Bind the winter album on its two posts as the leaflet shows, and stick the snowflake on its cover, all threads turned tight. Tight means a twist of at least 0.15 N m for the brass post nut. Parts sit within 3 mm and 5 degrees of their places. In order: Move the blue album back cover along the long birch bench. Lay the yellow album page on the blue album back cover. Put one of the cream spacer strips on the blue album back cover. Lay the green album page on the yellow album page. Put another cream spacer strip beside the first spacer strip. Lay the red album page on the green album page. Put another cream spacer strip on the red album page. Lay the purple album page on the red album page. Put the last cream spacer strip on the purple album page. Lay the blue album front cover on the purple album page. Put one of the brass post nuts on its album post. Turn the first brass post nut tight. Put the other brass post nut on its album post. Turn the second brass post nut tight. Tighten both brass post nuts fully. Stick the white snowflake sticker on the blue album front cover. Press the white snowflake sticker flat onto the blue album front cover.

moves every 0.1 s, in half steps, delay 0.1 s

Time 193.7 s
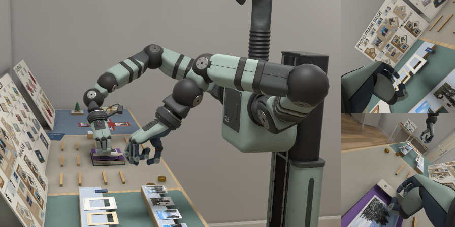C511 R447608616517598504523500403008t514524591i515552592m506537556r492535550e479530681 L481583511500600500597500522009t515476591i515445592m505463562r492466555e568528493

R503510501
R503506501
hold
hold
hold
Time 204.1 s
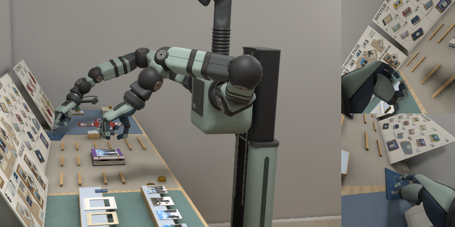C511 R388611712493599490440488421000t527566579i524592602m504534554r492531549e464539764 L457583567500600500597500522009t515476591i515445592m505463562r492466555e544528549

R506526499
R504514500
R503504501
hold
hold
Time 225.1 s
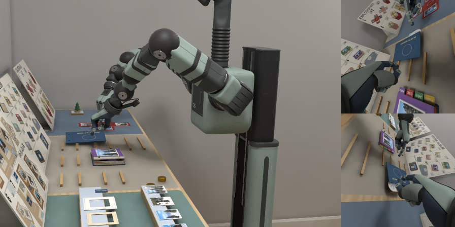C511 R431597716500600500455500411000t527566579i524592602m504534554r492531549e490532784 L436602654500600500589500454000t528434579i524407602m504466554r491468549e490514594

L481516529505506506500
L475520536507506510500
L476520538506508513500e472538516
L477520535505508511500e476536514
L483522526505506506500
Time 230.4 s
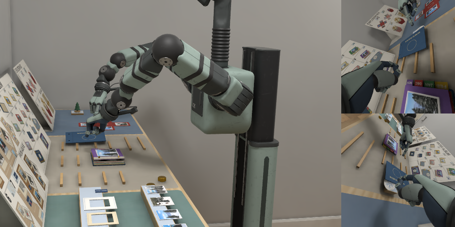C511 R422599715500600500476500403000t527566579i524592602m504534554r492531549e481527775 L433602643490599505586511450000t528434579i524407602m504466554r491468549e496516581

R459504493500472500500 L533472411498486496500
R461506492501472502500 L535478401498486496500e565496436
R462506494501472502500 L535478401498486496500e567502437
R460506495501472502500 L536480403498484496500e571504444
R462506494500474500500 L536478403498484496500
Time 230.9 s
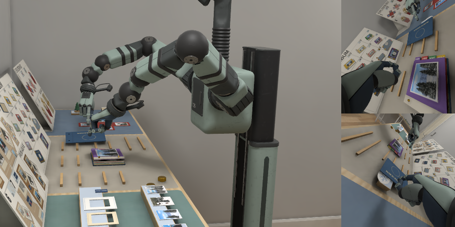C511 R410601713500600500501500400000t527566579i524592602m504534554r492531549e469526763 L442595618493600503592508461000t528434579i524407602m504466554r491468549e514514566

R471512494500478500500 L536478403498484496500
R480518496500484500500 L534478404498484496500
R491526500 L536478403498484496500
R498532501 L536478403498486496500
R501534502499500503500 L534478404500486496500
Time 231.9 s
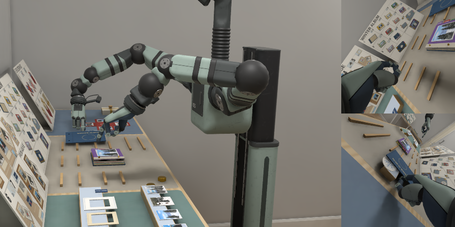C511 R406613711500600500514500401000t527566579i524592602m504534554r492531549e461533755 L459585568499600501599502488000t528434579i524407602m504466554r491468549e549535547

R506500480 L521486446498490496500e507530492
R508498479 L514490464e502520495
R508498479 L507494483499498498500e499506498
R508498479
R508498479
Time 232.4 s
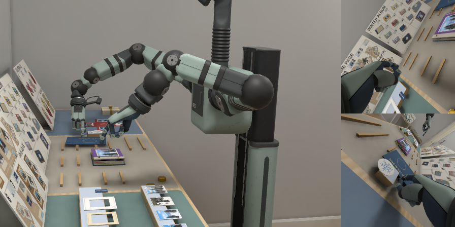C511 R407614705500600500514500401000t527566579i524592602m504534554r492531549e460533754 L462583560500600501600500492000t528434579i524407602m504466554r491468549e551540545

R506498480
R506498480
R508500479
R508500479
R506498480
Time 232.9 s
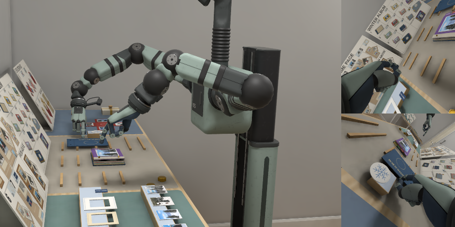C511 R408614699500600500513500401000t527566579i524592602m504534554r492531549e459533752 L462583560500600501600500492000t528434579i524407602m504466554r491468549e551540545

R506498480
R508498479
R508498479e495508494
R507498481
R503494492
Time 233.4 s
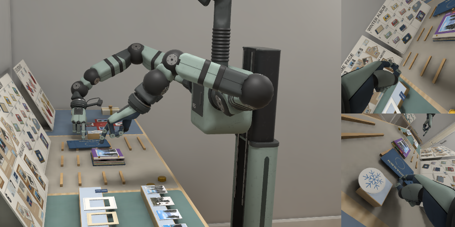C511 R409613694500600500514500401000t527566579i524592602m504534554r492531549e458533750 L462583560500600501600500492000t528434579i524407602m504466554r491468549e551540545

R501484502
R501464506
R503450505
R504450503
R503464501
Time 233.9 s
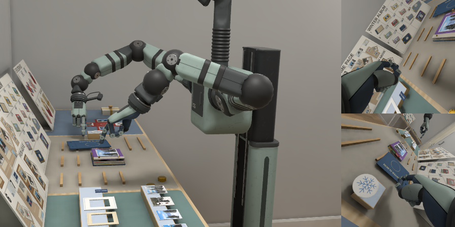C511 R409605694499600500513500401000t527566579i524592602m504534554r492531549e461529751 L462583560500600501600500492000t528434579i524407602m504466554r491468549e551540545

R501480502
hold
R501498502
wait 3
L504498503
R502500504 L502498504
L502498504
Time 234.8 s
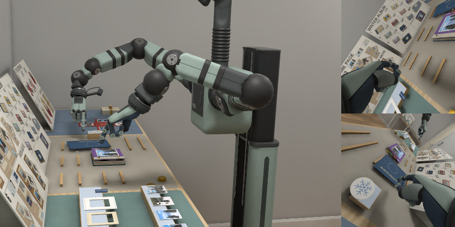C511 R409602694500600500514500401000t527566579i524592602m504534554r492531549e461527751 L462583560500600501600500492000t528434579i524407602m504466554r491468549e551540545

hold
hold
hold
B499504500
B498515500
B496528500
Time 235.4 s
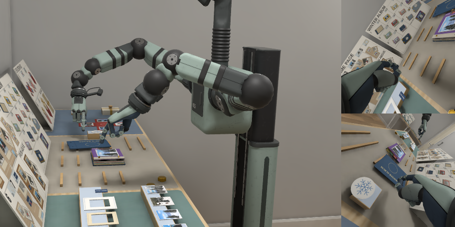C511 R410603693500600499513499401000t527566579i524592602m504534554r492531549e462527749 L463582559501600500600499492000t528434579i524407602m504466554r491468549e552540543

B495533500
B496526500
hold
hold
hold
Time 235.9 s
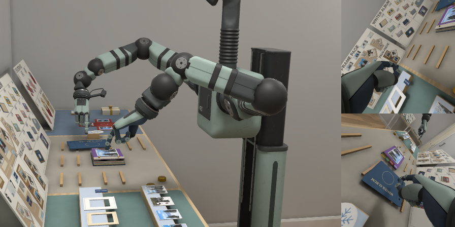C511 R415602681499600500514501401000t527566579i524592602m504534554r492531549e466527739 L467583547500600501600500493000t528434579i524407602m504466554r491468549e555539534

hold
hold
R505494491
hold
hold
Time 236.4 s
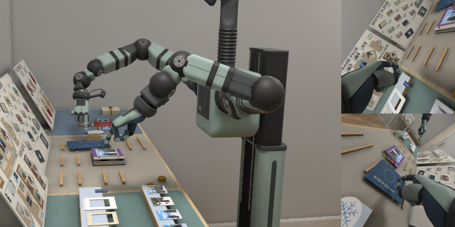C511 R414602682499600500514500401000t527566579i524592602m504534554r492531549e466527739 L467583548500600501600500492000t528434579i524407602m504466554r491468549e555540534

hold
hold
hold
Rt500497504i500502499m500500501
Rt500476521i498507496m500503516r500499507
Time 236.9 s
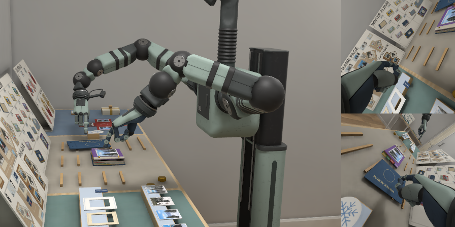C511 R414602683500600500514500401000t527566580i524592602m504534554r492531549e466527740 L467583549500600501600500492000t528434579i524407602m504466554r491468549e555540534

Rt493441527i496513492m500523538r499509532
Rt490419511i495515489m499559539r497544547
Rt487429492i496511491m499571520r499571533
Rt491454482m499552501r499569507
Rm500524494
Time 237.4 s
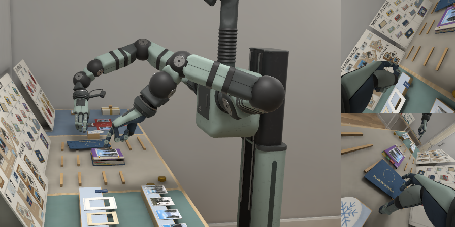C511 R414602683500600500513500401081t516482599i519609591m504594597r491583599e466527740 L466583549500600501600500492000t528434579i524407602m504466554r491468549e555540534

Rm500510495r499517492
Rr500507496
Rr500503498
R503496501t500502502i500491507m500492506r500492506
R503486501500502500500t498508506
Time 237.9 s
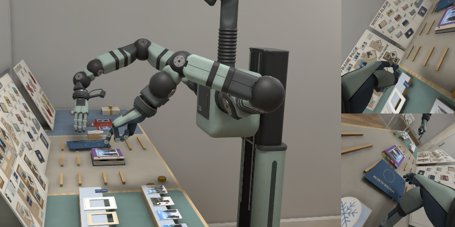C511 R414602683500600500513500401081t513469590i518610590m503610591r490611588e466527740 L466583549500600501600500492000t528434579i524407602m504466554r491468549e555540534

R503476501500506500500t499508506m500493506
R504478498500514500500
R503490496500524500500
R503496496500532500500
R505498496498536501500
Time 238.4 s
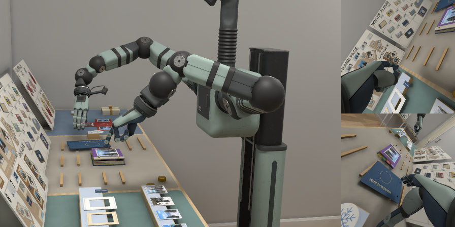C511 R414599682500600500500500400081t512478596i518601596m504602598r490602595e468526743 L467583549500600501600500492000t528434579i524407602m504466554r491468549e555540534

R505498493498538501500
R504498494500540500500
R504498494500540500500
R505500496500538500500
R505500496500538500500
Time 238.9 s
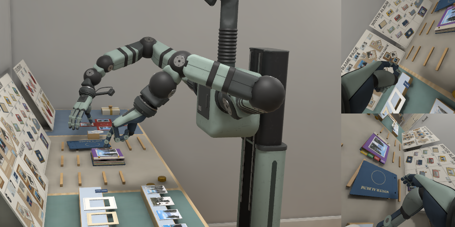C511 R415599680500600500466500406081t513478596i518601596m504602598r490602595e471525748 L467583549500600501600500492000t528434579i524407602m504466554r491468549e555540534

R504498494499538503500
R504498494499538503500
R504500494500538500500e498500496
R504500494500538500500
R504500494500538500500
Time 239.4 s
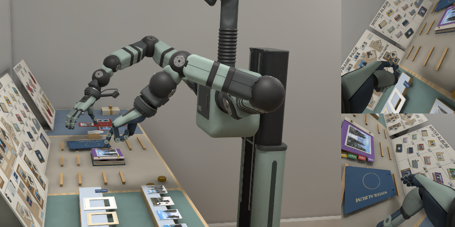C511 R415599678499600500435500424081t513478596i518601596m504602598r490602595e472525748 L467583549500600501600500492000t528434579i524407602m504466554r491468549e555540534

R505498493500538500500
R505498493500538500500
R504498494501538502500
R504498494501540502500
R504498494500540500500
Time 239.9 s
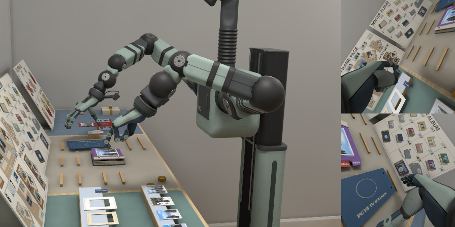C511 R416599677499600501413499451081t513478596i518601596m504602598r490602595e471520741 L467583549500600501600500492000t528434579i524407602m504466554r491468549e555540534

R504498494500538500500
R505500496500538500500
R505500496500538500500
R505500493500540500500
R504498494500540500500e486494447
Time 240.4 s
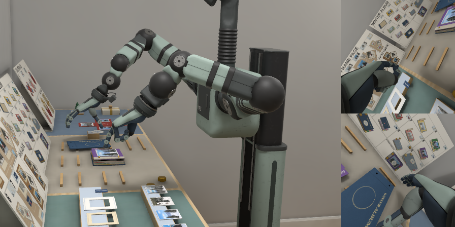C511 R417599675500600502401500484081t513478596i518601596m504602598r490602595e468516729 L467583549500600501600500492000t528434579i524407602m504466554r491468549e555540534

R504498494500538500500
R505500496500538500500
R505500496500538500500
R504498494500540500500
R504498494500540500500e502490435
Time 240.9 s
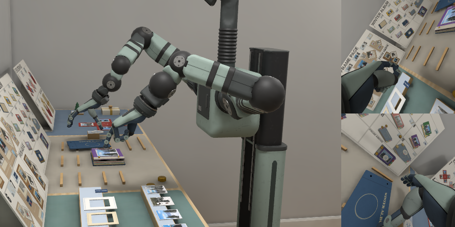C511 R417599673500600502402500519081t513478596i518601596m504602598r490602595e466515715 L467583548500600501600500492000t528434579i524407602m504466554r491468549e555540534

R504500494500538500500e512482428
R505498496501538502500e517482425
R505498496501538502500e518486427
R503498496500538500500e519492429
R503498496500538500500e516500435
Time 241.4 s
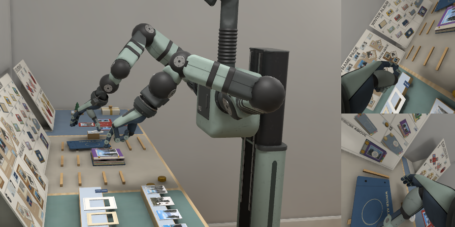C511 R418599671500600502415499552081t513478596i518601596m504602598r490602595e470511696 L467583548500600501600500492000t528434579i524407602m504466554r491468549e555540534

R505500496500538500500e513506439
R505500496500538500500
R504500494500538500500e513514443
R505500496500538500500
R505496496500538500500
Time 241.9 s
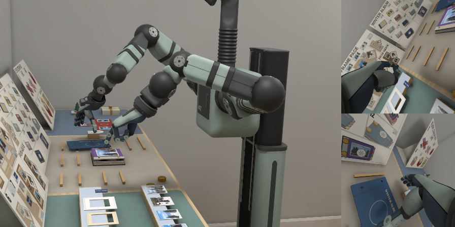C511 R418599669501600502438499579081t513478596i518601596m504602598r490602595e473513682 L466583549500600501600500492000t528434579i524407602m504466554r491468549e555540534

R505498496499538498500e505528455
R503500496500534500500
R503502496500530500500e505528460
R504514498500520500500
R503522501500510500500
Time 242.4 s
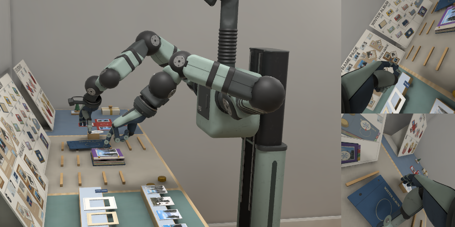C511 R419599667502600502465499594081t513478596i518601596m504602598r490602595e474519673 L466583548500600501600500492000t528434579i524407602m504466554r491468549e555540534

R502518504
hold
hold
hold
R503508501
R503518501
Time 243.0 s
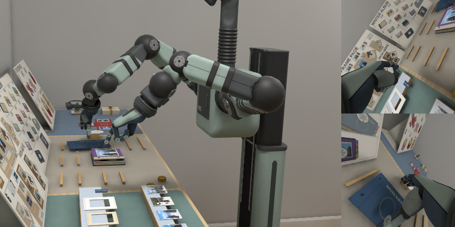C511 R419602667502600502467499595081t513478596i518601596m504602598r490602595e473521673 L467583548500600501600500492000t528434579i524407602m504466554r491468549e555540534

R503532501
R503538501
R503536501
R503528501
R504524503
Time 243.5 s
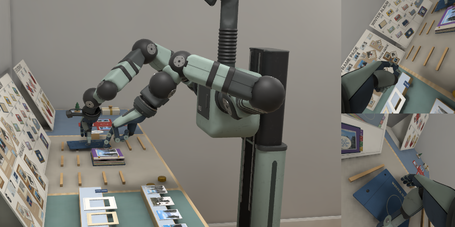C511 R419611667502600502467499595081t513478596i518601596m504602598r490602595e471526672 L466583548500600501600500492000t528434579i524407602m504466554r491468549e555540534

R502520504
hold
hold
R503498501
Rt500503502i500499501m500496502r500497502
Rt500504503i500497502m500495503r500496503
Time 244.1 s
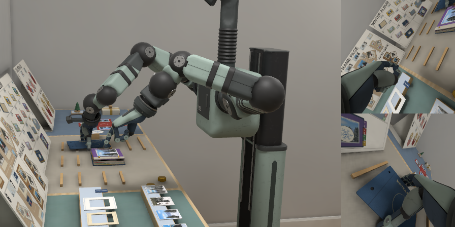C511 R419614667502600502467499595081t512478596i518601596m504602598r490602595e470528672 L467583548500600501600500492000t528434579i524407602m504466554r491468549e555540534

Ri500497503m500495504r500496503
Ri500497502m500495503r500495503
Rt500501500i499500500m500500499
Rt500508503i500497501m500499499r500499501
Rt500515505i500494502m500497500r500499501
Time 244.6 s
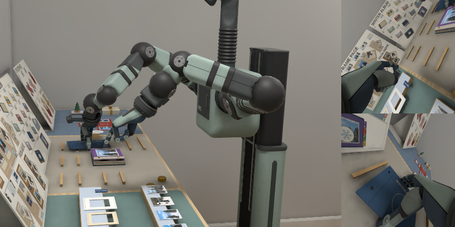C511 R419614667502600502467499595081t513480598i518599598m504597601r490597598e470528672 L467583549500600501600500492000t528434579i524407602m504466554r491468549e555540534

Rt500515505i500493503m500496501r500498501
R502500504t500515505i500491503m500494502r500496502
Rr500495502
R502498504
R501496502t500515505
R501492502
R501488502
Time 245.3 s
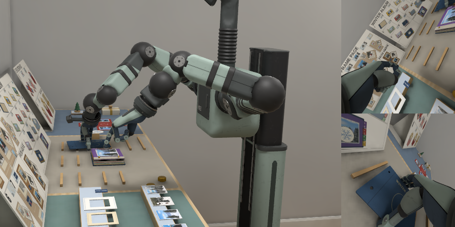C511 R419613667502600502467499595081t513482599i518597599m504596601r489596599e470528672 L466583549500600501600500492000t528434579i524407602m504466554r491468549e555540534

R504486503
R504488503
R502490504
hold
hold
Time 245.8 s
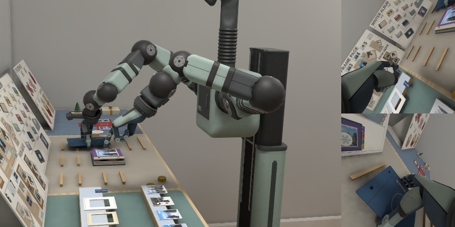C511 R419611667502600502467499595081t513482599i518597599m504596601r489596599e471526672 L467583548500600501600500492000t528434579i524407602m504466554r491468549e555540534

hold
R504484503t498516505r501497501
R503470501
R505458497500494500500
R509458491500484500500
R515470484500476500500
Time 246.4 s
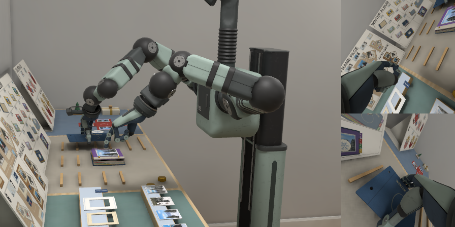C511 R420605666502600502465499594081t512482599i518597599m504596601r490597599e474521673 L466583548500600501600500492000t528434579i524407602m504466554r491468549e555540534

R519488480500470500500
R521498479500470500500
R520500477500468500500
R518500478500468500500t501516505i499492504m500496501r500498501
R518498478500468500500
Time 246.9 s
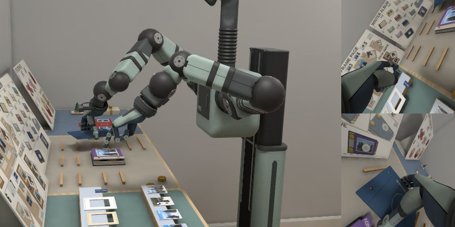C511 R424602660502600503441499580081t512482599i518597599m504596601r490597599e477514675 L466583548500600501600500492000t528434579i524407602m504466554r491468549e555540534

R520498477498468501500
R520500477498468501500
R520500477500468500500
R520498477500468500500
R518498478500468500500
